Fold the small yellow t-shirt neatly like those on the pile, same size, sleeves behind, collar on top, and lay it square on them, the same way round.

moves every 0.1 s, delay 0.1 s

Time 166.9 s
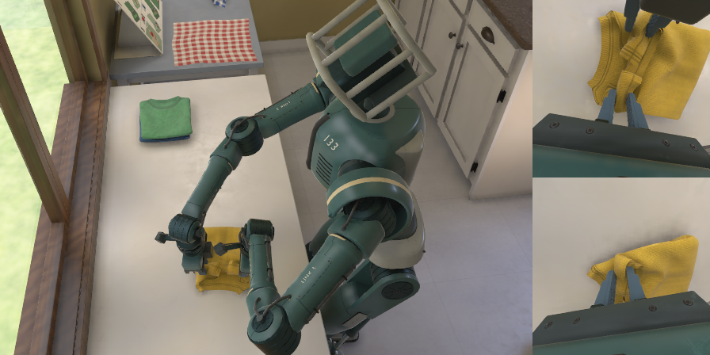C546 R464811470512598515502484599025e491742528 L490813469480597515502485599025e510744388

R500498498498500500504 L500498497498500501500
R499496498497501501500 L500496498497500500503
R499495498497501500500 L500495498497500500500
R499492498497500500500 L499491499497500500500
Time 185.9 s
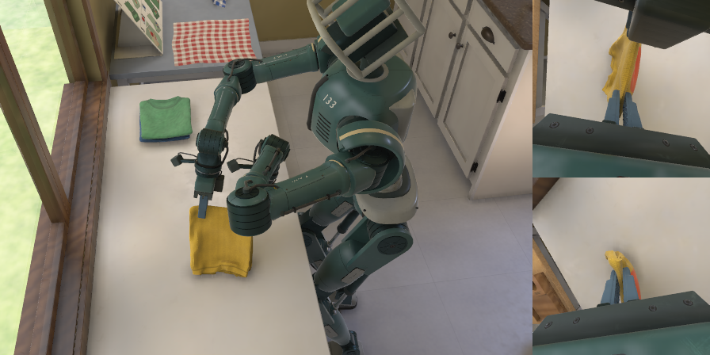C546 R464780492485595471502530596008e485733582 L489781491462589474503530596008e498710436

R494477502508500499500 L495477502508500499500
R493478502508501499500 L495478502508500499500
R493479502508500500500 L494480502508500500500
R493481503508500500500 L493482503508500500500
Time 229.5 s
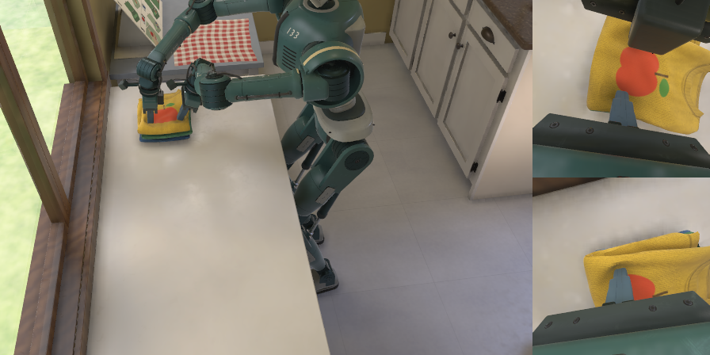C546 R406805615487599502483496598000e451733677 L430806619456590496483496598000e471727555

R500500496 L500501497
R500501496499499500500 L500501496500499500500
R499501496 L500500496
R499500496500499500500 L500500497500499500500
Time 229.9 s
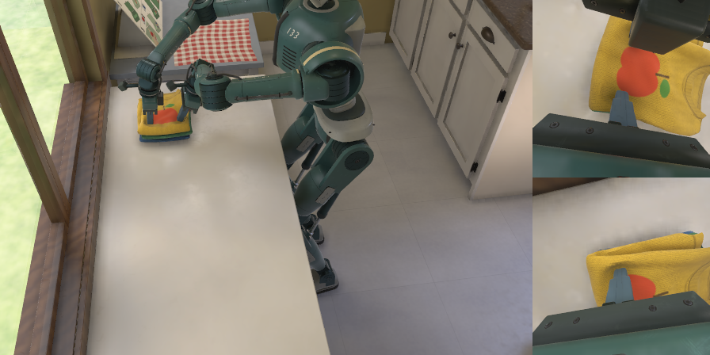C546 R406805613487599501482496598000e451734676 L430806618456590495482496598000e471727554

R500500495 L499500497
R500500496500499500500 L499500497499499500500
R500500497500499500500 L500500497
R500499498 L500499498500499500500e500497499
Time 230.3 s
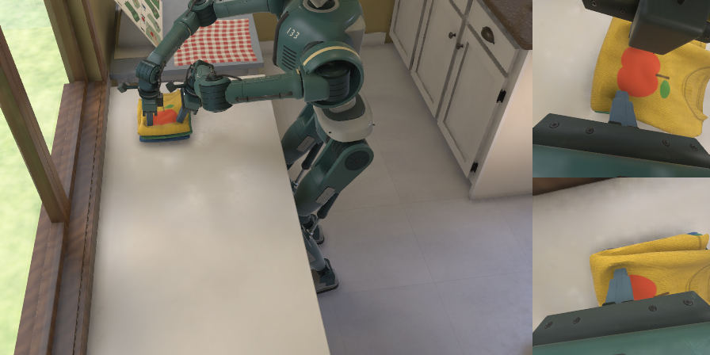C546 R406805612488599501480496598000e451734674 L430806616456590494480497598000e471727553

R500498499 L500498499e500496499
R500495499 L500494500e500494498
R500491499501500500500 L500491500501500500500e499494499
R499487500 L500488500
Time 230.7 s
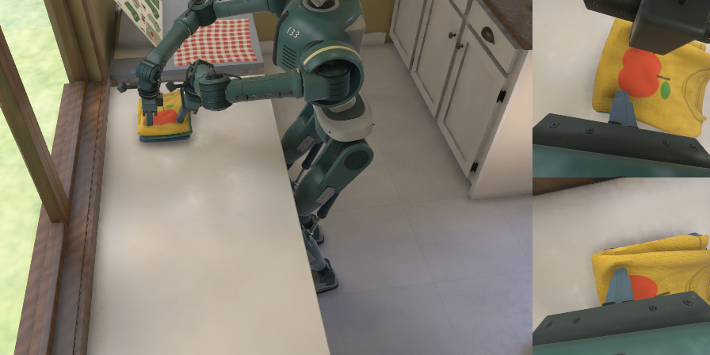C546 R406804611488599501480496598000e451733674 L430805616456590494480496598000e471725553

R500486500 L500486500
R500485500 L500485500
R501486501501500500500 L500486500501500500500
R500485502 L500485501501501500500
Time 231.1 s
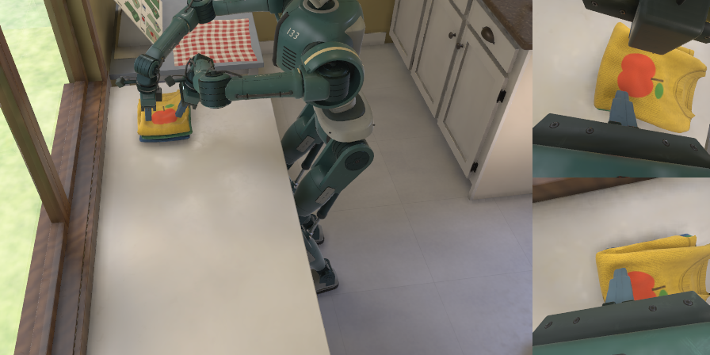C546 R406798611487599502480495598000e450730675 L430798616456590495479495598000e471721551

R499484502501501501500 L500484502
R500484504501502500500 L500484504500501500500
R500483506501502500500 L501483504501502500500
R500482507500502500500 L501482505e500489501
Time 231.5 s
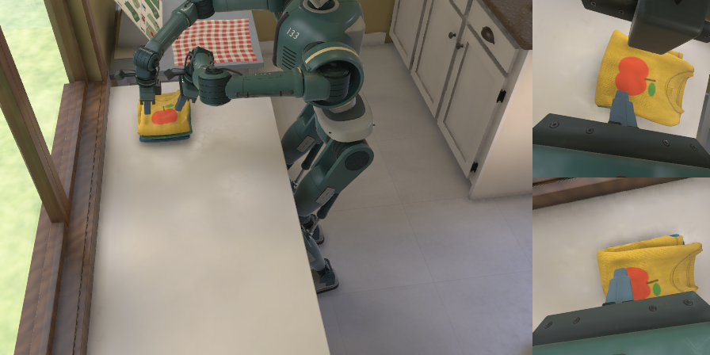C546 R406792612487599504481494598000e450727676 L430792617456590496481494598000e471718550

R501482506500501500500 L500482505500501500500e500488503
R500484506501501500500 L500484506500501500500e500491503
R500487505 L500487504e501493499
R500493502 L501493502501501500500e500497501
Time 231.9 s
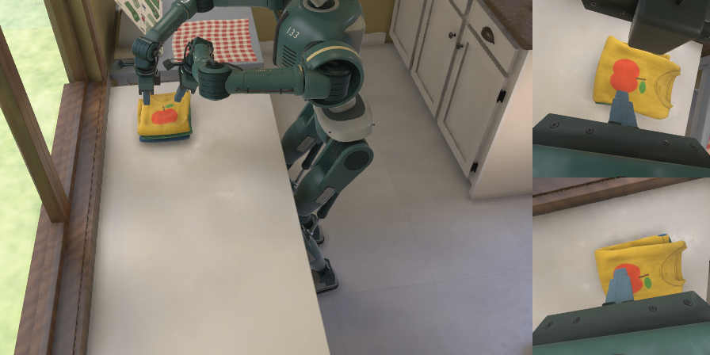C546 R406784615487599505483493598000e450723679 L430785619456590498483494598000e471714551

R500497501 Le500498500
hold
hold
hold
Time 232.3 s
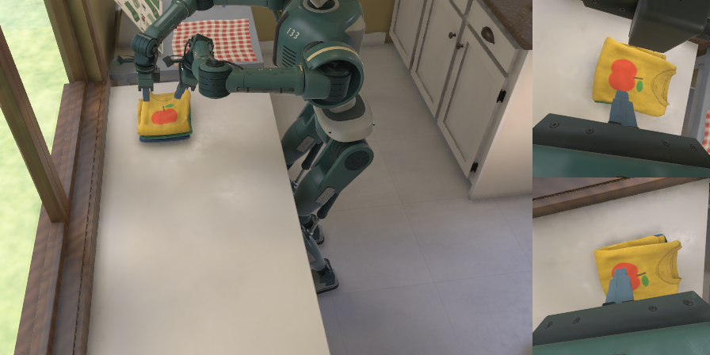C546 R406782616487599505483493598000e450722679 L430783620456590499484493598000e471713550

hold
R500505502 L500505502
R500511504499501500500 L499511504499500500500
R499518507 L499518506
R499522509 L500521507499501500500
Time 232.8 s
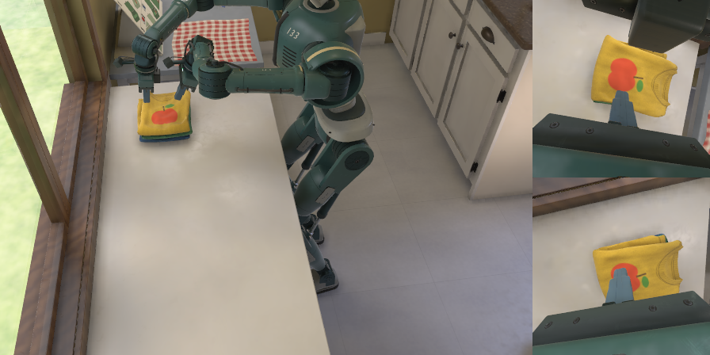C546 R406784616487599505484493598000e450723680 L430785620456590499483493598000e471714552

R500523508 L500522507
R500520506499501500500 L499520506
R500518505 L499518504500501500500
R499516504 L500516502499501500500
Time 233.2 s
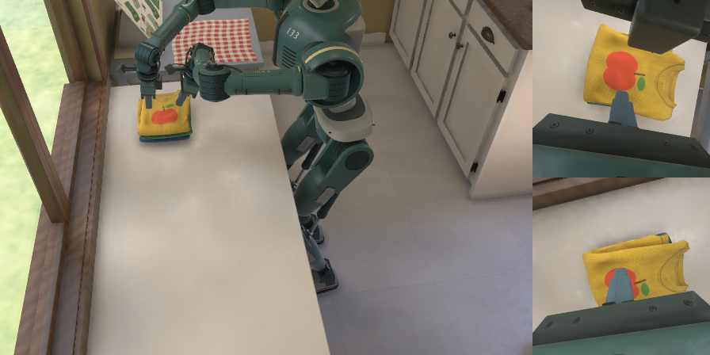C546 R406794619487599504485494599000e451728682 L429794623456590498484494599000e471720556

R500515502 L500515501
R500514500499500500500 L500514501e500505506
R500513500 L500513500
R500512500 L500511500
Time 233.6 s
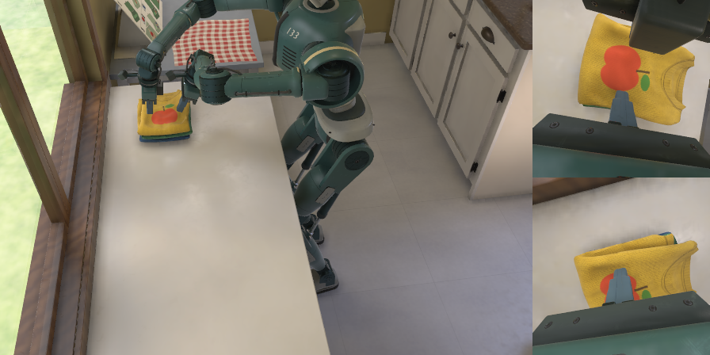C546 R406800620487599503485495599000e451731682 L429801624456590498485495599000e471724558

R500510500499500500500 L501511500499500500500
R500508500 L500509500
R500506500 L500505500
L500503500
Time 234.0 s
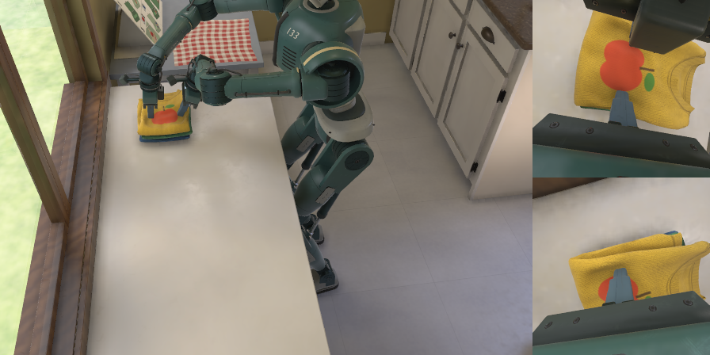C546 R406805621487599502485496599000e452733682 L429805624456590497485496599000e471726559

R500501499 L500502499
R500501498 L500501498
R500501496 L500500496
R500501495500499500500 L500500495500499500500
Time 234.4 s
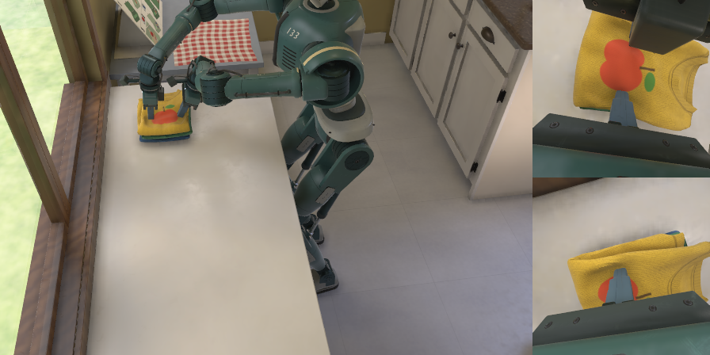C546 R406805620487599502485496599000e452734682 L430806624456590497485496599000e471727559

R500500494 L499500495
R500500493 L499500495
R500500494 L500500494
R500500494499499500500 L500501494499499500500
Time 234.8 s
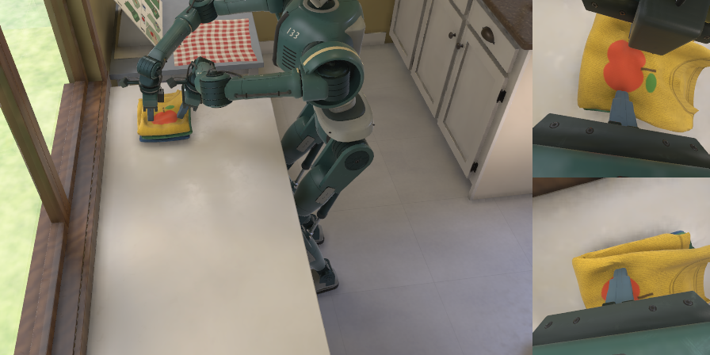C546 R406805618487599502484496599000e451734680 L429806622456590497484496599000e471726557

R500500494 L500501495
R500501494 L500500496
R500501495 L500500495
R500500495 L499500494500499500500
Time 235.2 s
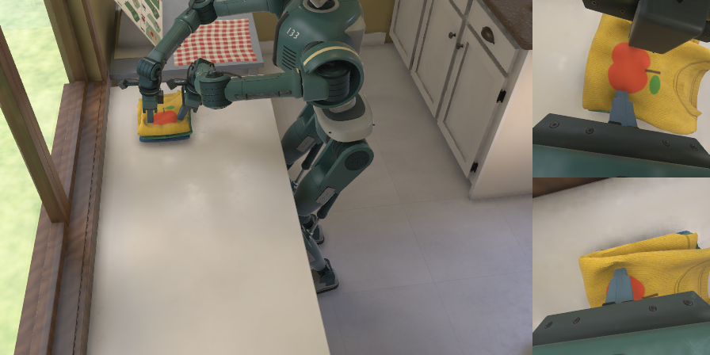C546 R406805615487599501483497599000e451734678 L430806620456590496484497599000e471726556

R500500494500499500500 L499500494
R499500494 L500500494
R500500494 L500501495
R500500495 L500501496
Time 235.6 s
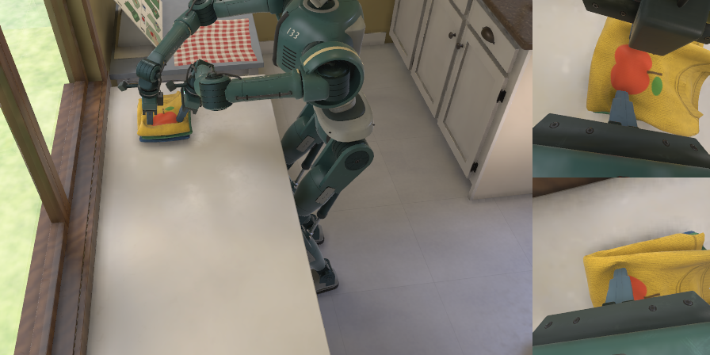C546 R406805613487599501483497598000e451734676 L429806617456590495483497598000e471726554

R500501496 L500500497500499499500
R500501497500499500500 L500500497
R500500498 L500499498
R500498499501500500500 L500498499
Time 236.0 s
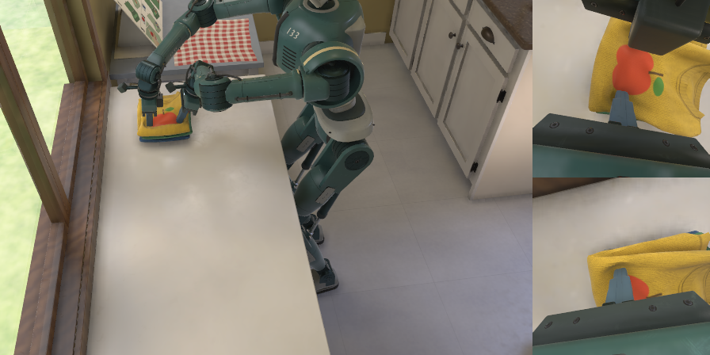C546 R406805611487599501482497598000e451734674 L429806616457590495482497598000e471726552

R500494500 L500495500501500501500
R500492500 L500492500e500493497
R499489500 L500489500501500500500e500491497
R500487500501500500500 L500487500e499490498
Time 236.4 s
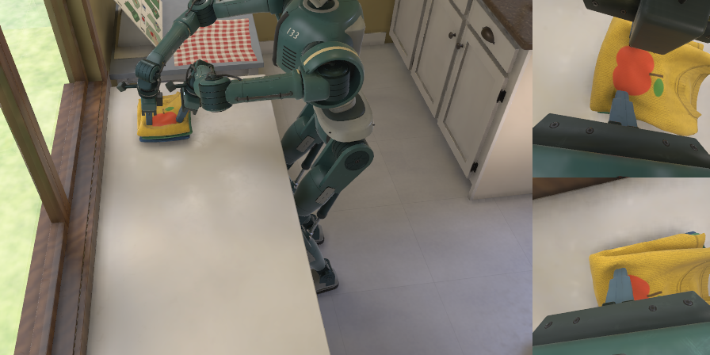C546 R406803611487599502482496598000e451733674 L430804615456590496482496598000e471724551

R500487500e498493500 L500487500
R500500500500500500500 L500499500
hold
L500500500
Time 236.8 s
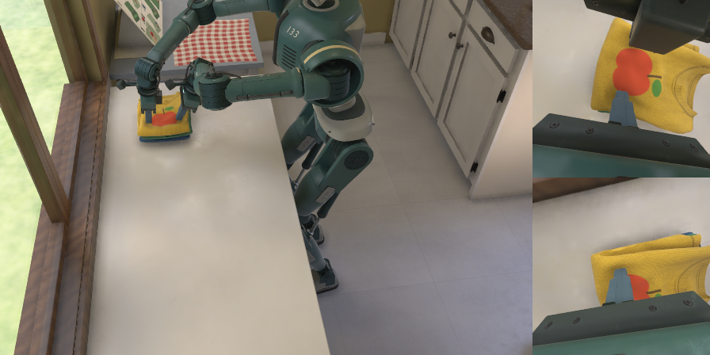C546 R406802611487599502482496598000e451732674 L429802615456590496482495598000e471723551

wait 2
R500504500 L500504501
R500508500e500508500 L500508501
R501510500e500511501 L501510500
R500506500
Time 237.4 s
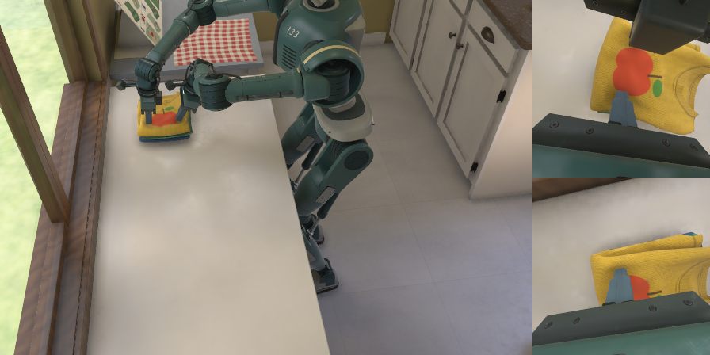C546 R406804611487599502482496598000e451735674 L429805615456590496482495598000e471726551

hold
hold
hold
hold
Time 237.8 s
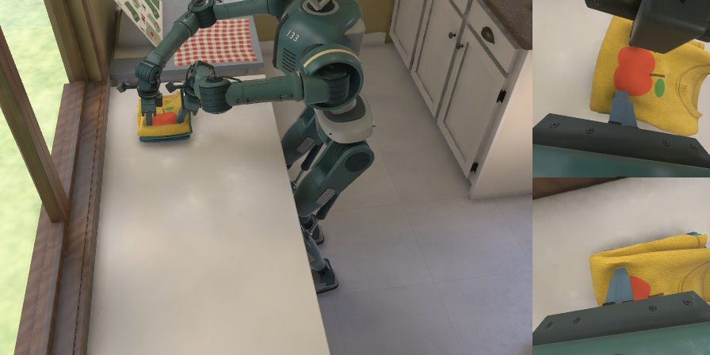C546 R406805611487599502482496598000e451735674 L430805615456590496482495598000e471726551

R500498500 L500498500
R500496500 L500496500
R500494500 L500494500
R500493500 L500493500
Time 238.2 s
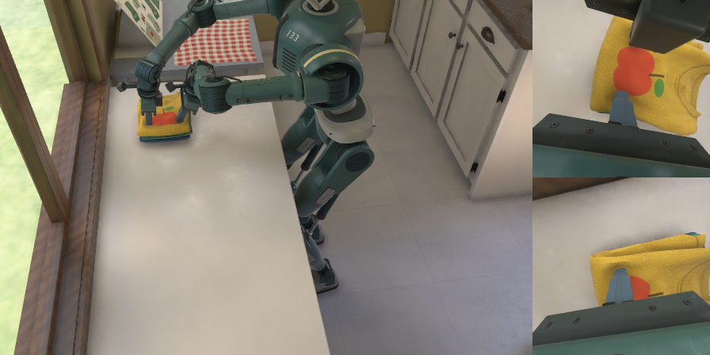C546 R406803611487599502482496598000e451734674 L430804615456590496482495598000e471726551

R500490500 L500491500
R500488500 L500489499
R500487500 L500487500
R500487500 L500486500
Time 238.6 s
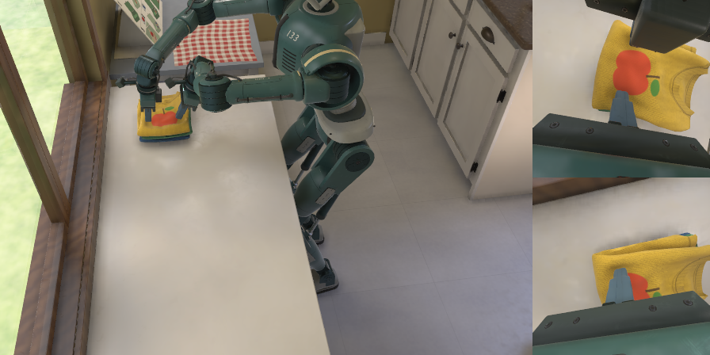C546 R406799611487599502482496598000e451733675 L430800615456590496482495598000e471724550

R500486500 L500485500
R500485500 L500485500
R500485500 L500486500
R500485500 L500486500e500490500
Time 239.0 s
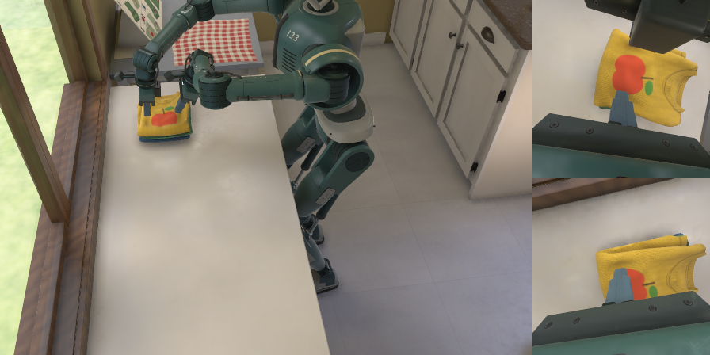C546 R406792611487599502482496598000e450729676 L430793615456590496482495598000e471720549

R500485500 L500486500e501488498
R500486499 L500486500
R500488500 L500487500
R499486499 L500486500
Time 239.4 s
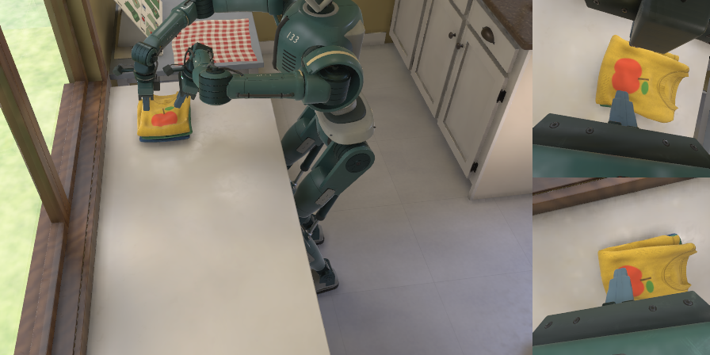C546 R406787611487599502482496598000e450728676 L430788615456590496482495598000e472717548

R500490500 L500490500
R500492500 L500493500
R500494500 L500494500
R500496500 L500495500
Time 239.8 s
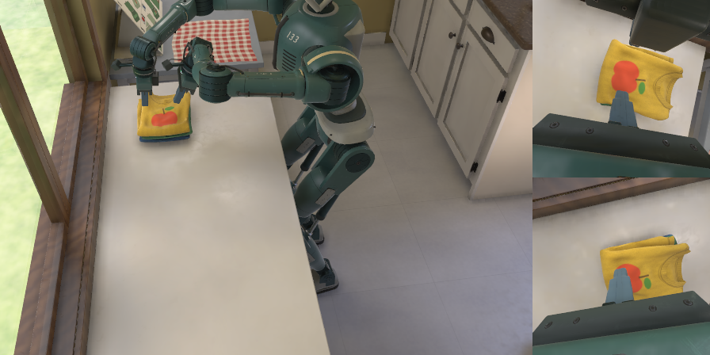C546 R406783611487599502482496598000e450725676 L430784615456590496482495598000e472714548

R500498500
hold
hold
R501498500500500500510 L501498498500500500510
R501496501500500499509 L503496496500500499509
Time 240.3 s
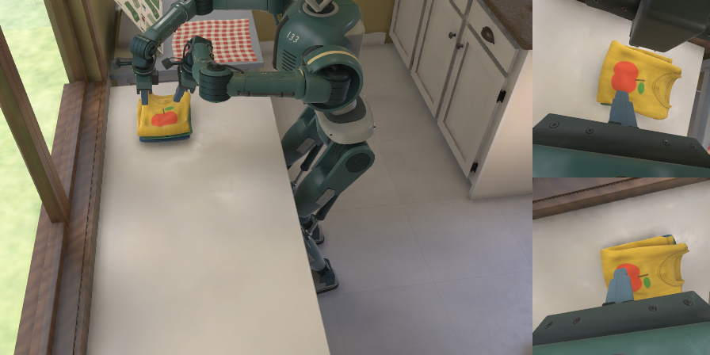C546 R406782611487599502482496598000e450725676 L430783615456590496482495598000e472714548

R502494501 L505494494500501498500
R504492502499500499509 L506493492500501497509
R506490503499500499500 L508491489499500497500
R506488504499500499513 L510489487499500496515
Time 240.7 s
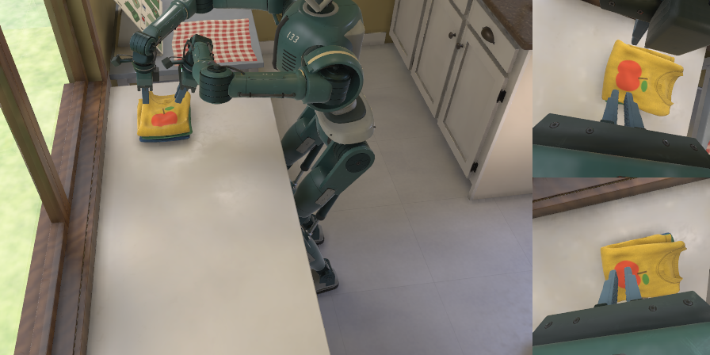C546 R407779612488599501482497598017e450724677 L432780612459591496482496598016e473712545

R508486504499500498500 L511488485500501496500
R510486504500500498510 L511488483500501495510
R511486505500500498500 L512488482499501495500
R511486505499500498510 L512487482499501495510
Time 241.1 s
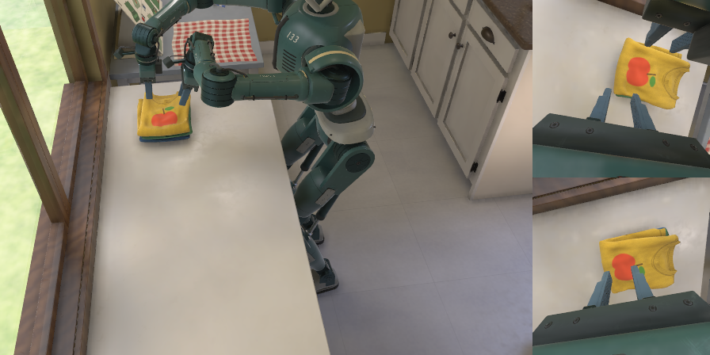C546 R411773614491600501481498598036e450721681 L437775606465594497483497599036e475710538

R512486506499501498500 L513488482499501495500e508490482
R513487506499500498510 L513488481499501495510
R513487505500500498500 L513488481500501496500
R513487506500500498511 L513488480500501496511
